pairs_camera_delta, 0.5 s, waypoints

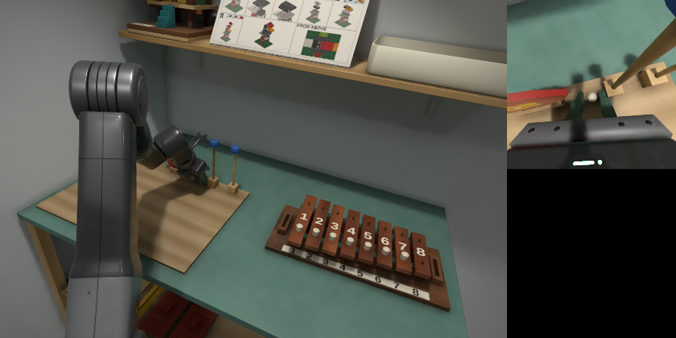R -177 35 1043, 23 51 83, 83 35 -44, 28. Base. Camera 606, 9 -85 -51

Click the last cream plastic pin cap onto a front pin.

position x=+0 y=+0 z=+0 rotation rx=+0.4 ry=+0.2 rz=-0.2 grip=-28
